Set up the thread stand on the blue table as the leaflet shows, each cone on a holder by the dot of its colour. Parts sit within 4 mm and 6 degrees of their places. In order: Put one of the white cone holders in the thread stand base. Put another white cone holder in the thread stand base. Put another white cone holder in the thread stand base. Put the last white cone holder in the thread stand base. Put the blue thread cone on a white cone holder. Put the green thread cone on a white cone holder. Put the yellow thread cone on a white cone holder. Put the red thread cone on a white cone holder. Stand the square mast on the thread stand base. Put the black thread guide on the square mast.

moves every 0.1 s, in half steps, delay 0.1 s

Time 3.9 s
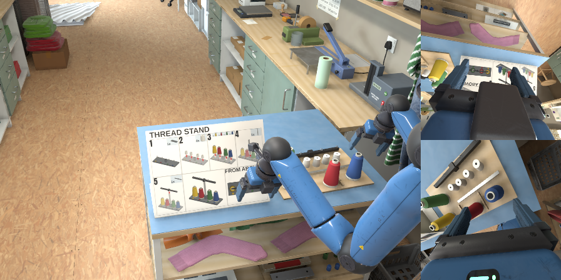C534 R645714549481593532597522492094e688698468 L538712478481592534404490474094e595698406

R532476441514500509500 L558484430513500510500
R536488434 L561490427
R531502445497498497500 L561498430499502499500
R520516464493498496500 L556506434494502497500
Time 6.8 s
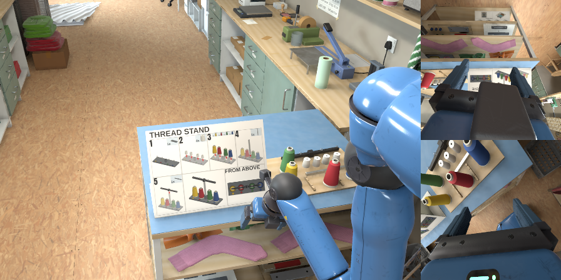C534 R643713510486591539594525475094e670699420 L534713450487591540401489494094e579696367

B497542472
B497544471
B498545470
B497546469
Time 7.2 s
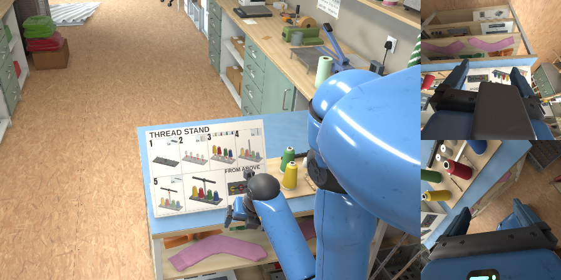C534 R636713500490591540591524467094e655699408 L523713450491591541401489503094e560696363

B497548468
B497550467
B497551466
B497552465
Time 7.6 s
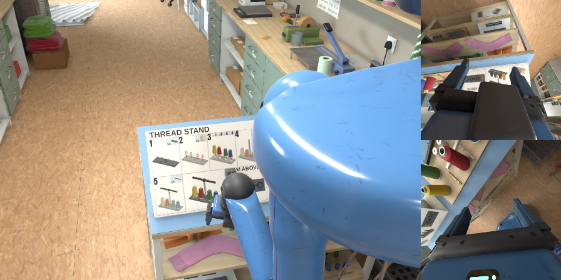C534 R627713489494591541587524458094e637699396 L510713452495591542401489513094e538696361

B497553464
B497554464
B497555463
B497555463
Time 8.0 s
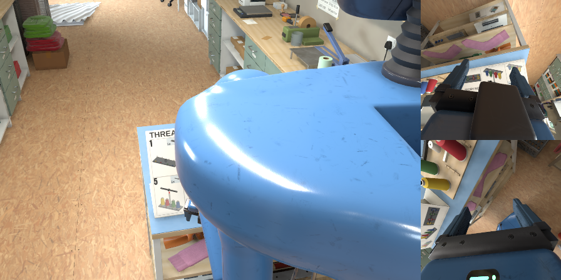C534 R617713478499591541582524448094e616699385 L495713454500591542404489524094e513696361

B497556462
B497557461
B497558461
B497558461
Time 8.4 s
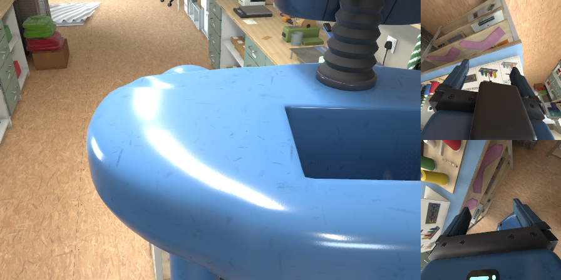C534 R605713469504591541575524439094e592699376 L481713459505591542407489535094e488696365

B497559461
B497559460
B497559460
B497559460
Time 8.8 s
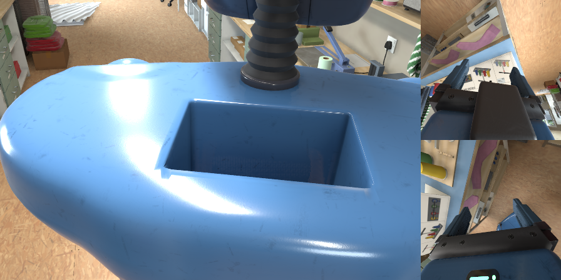C534 R591713460509591540567524430094e567699370 L467713466510591541412489547094e462696372

B497560460
B497559461
B497559461
B497558461
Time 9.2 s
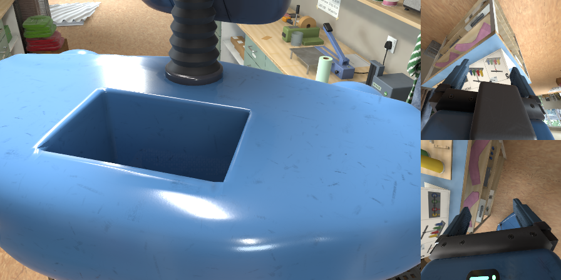C534 R574713453514591539557524421094e541699367 L452713476516591539420489558094e437696381

B497558461
B497557461
B497557461
B497556462
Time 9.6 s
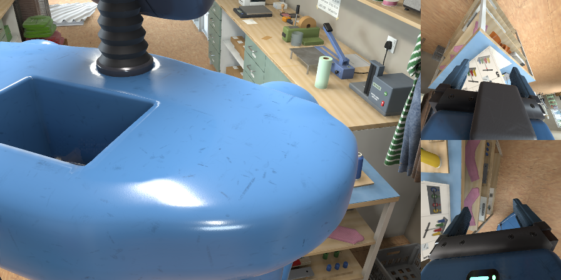C534 R561713449518591537548524416094e516699367 L442713485520591537426489567094e414696394

B497555463
B497554464
B497554464
B497553465
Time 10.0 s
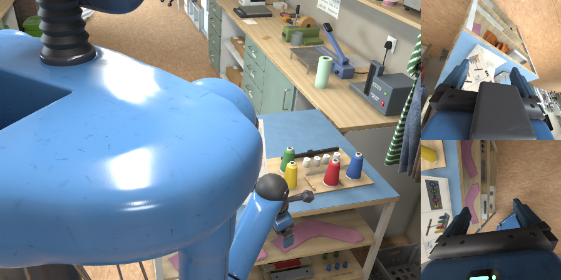C534 R546713446522591535538524411094e492699370 L432713495524591535434489575094e394696408

B497551466
L500500500 B497549466
B497548467
B497547469
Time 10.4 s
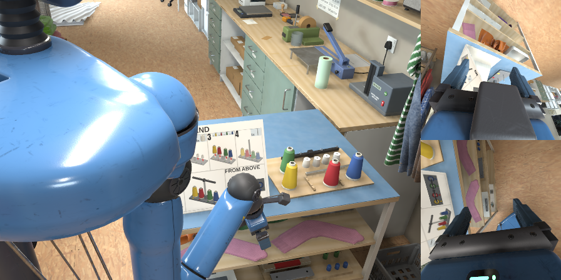C534 R532713445526591532528524407094e470699375 L424713506527591532443489581094e377696423

B497546470
B497544470
B498542472
B498541473
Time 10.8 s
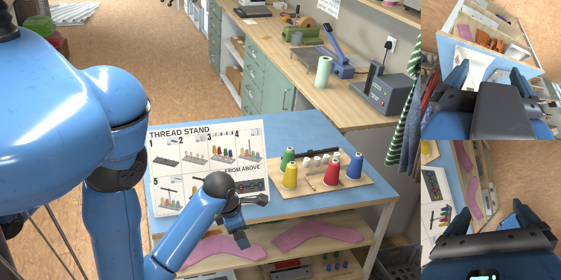C534 R519713446529591529520524405094e452699381 L418713516530591529450489586094e364696438

B497539474
B497536475
B498534476
B498533478
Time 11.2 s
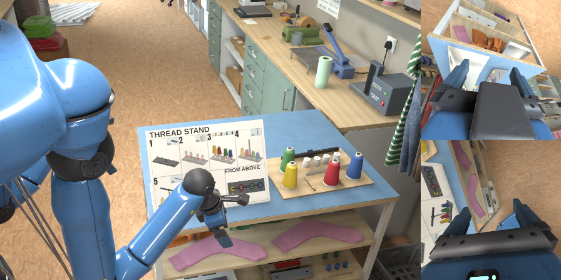C534 R509713447531591527512524404094e437699388 L414713525532591527457489590094e354696451

B498531479
B498529481
B498527482
B498525484
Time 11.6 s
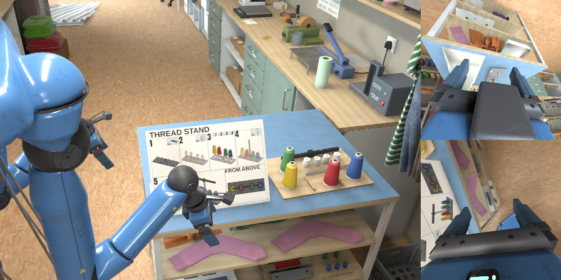C534 R502713448533591525506524403094e425699394 L411713532534591525463489592094e346696463

B498522485
B498520486
B499517488
B499515490
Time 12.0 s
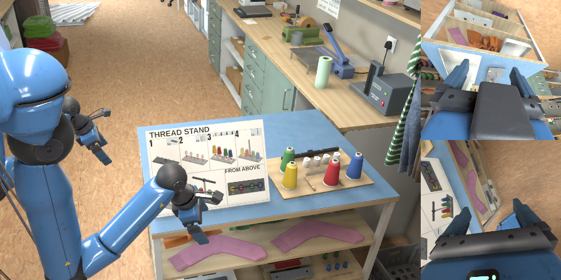C534 R496713449534591524502524403094e417699399 L409713537535591523467489594094e341696470

B499513491
B499511493
B499508495
B500506496
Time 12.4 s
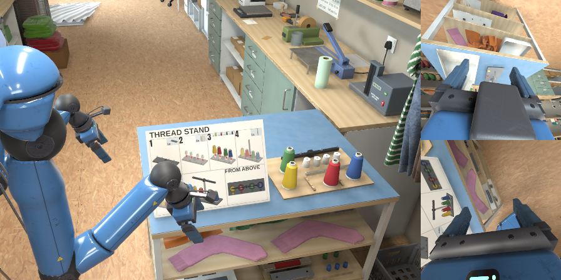C534 R493713450534591523500524403094e413699401 L408713540535591522469489594094e339696475

hold
hold
hold
hold
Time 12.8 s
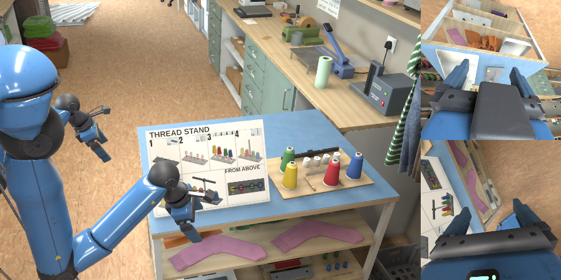C534 R493713450534591523500524403094e413699402 L408713540535591522469489594094e339696476

hold
hold
hold
hold
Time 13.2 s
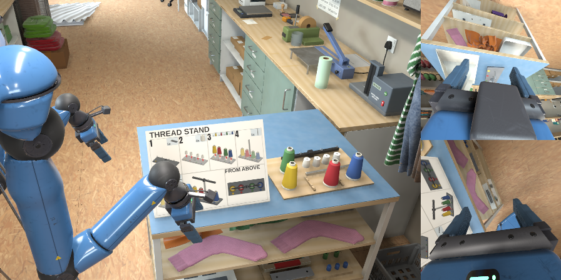C534 R493713450534591523500524403094e413699402 L408713540536591522469489594094e339696476

hold
hold
hold
B499502498
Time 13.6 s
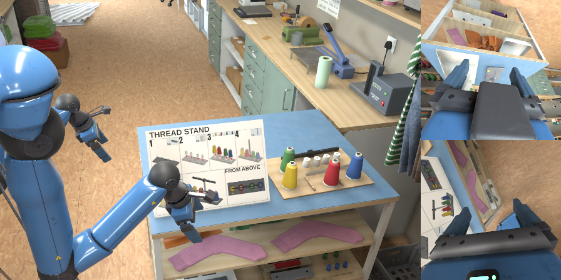C534 R493713450534591523500524403094e413699402 L408713540535591522469489594094e339696476

B499504497
B499506496
B498508494
B497510492
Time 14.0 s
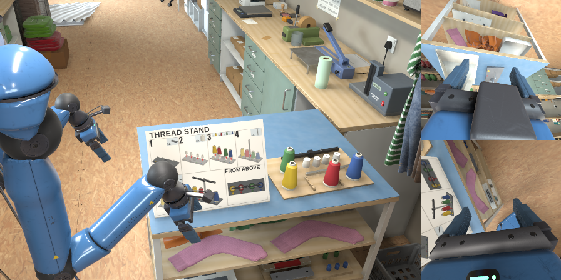C534 R491713450534591522498524403094e410699403 L408713541536591522470489595094e337696478

B497511491
B497513490
B496515489
B496517488
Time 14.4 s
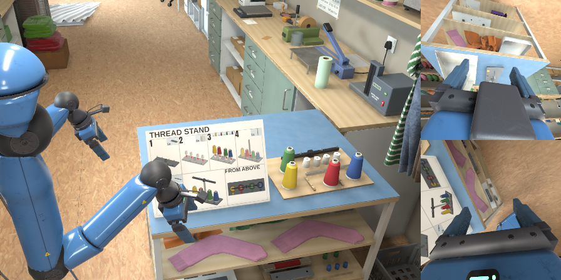C534 R487713450535591521495524403094e405699405 L406713544536591521473489596094e334696482

B495518486
B495520484
B494522483
B494524482
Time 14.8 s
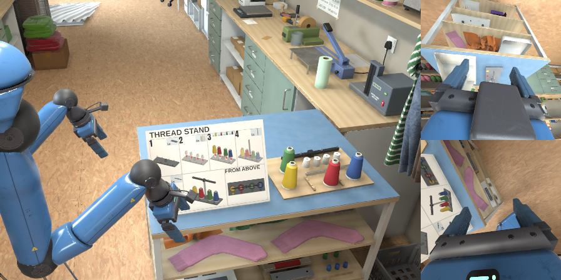C534 R481713451536591520491524403094e396699409 L404713548537591519478489597094e329696490

B494526481
B494527479
B493528478
B492530477
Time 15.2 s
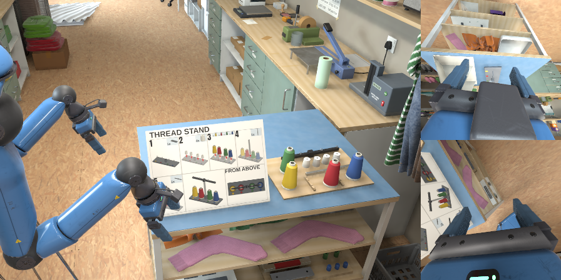C534 R472713452537591517485524404094e385699416 L402713554539591517484489598094e323696500

B492532476
B492533475
B492535474
B491536472
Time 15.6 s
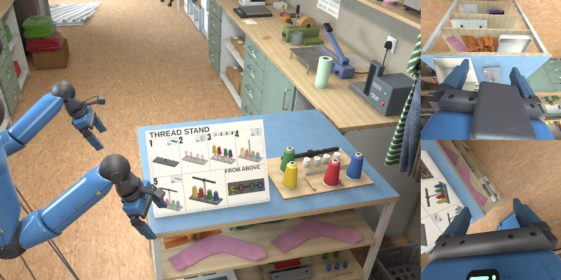C534 R461713453539591514477524406094e372699425 L400713561540591514492489599094e317696514

B491537471
B491539470
B491541469
B490541469
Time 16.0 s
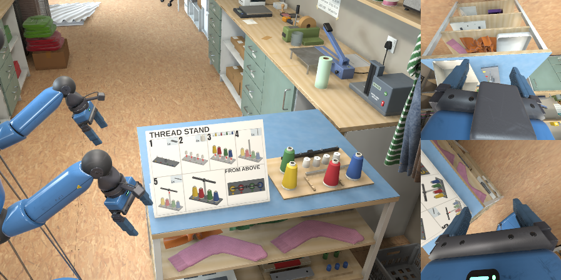C534 R449713456540591511468524408094e358699436 L398713569541591510501489599094e311696530

B490542468
B490544467
B489545466
B489545465
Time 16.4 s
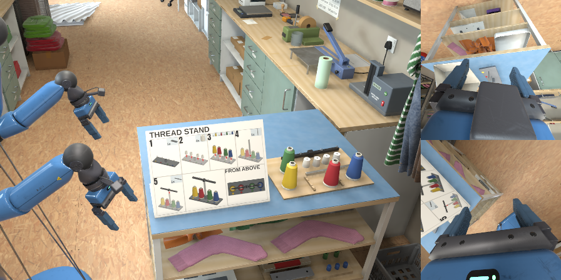C534 R436713461541591506459524412094e343699451 L396713579542591506511489599094e306696549

B489547464
B489548463
B489548463
B489550463
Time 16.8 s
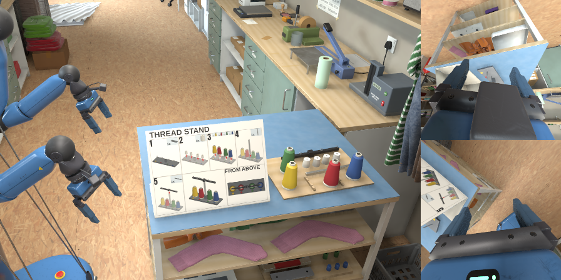C534 R422713468541591502449524417094e328699468 L396713589542591501522489597094e303696570

B488551462
B488551461
B488551461
B488552460
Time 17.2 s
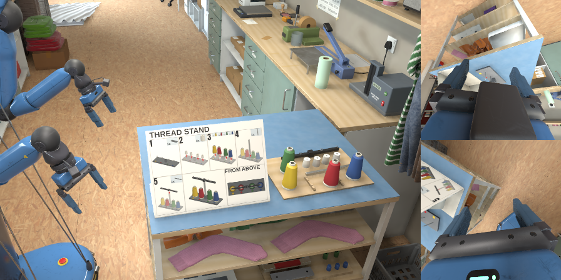C534 R408713478541591497440524424094e315699488 L397713601542591496534489593094e303696592

B488553460
B488553460
B488553459
B488554459
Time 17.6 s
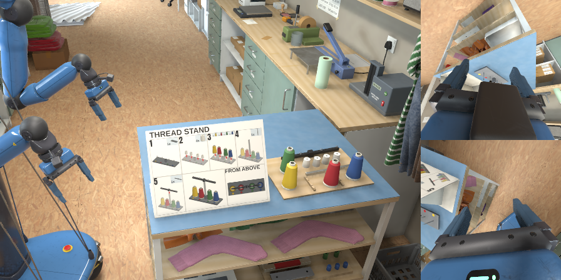C534 R395713489540591492431524432094e304699511 L400713612541591490545489588094e305696616

B488554459
B488554459
B487554458
B487555458
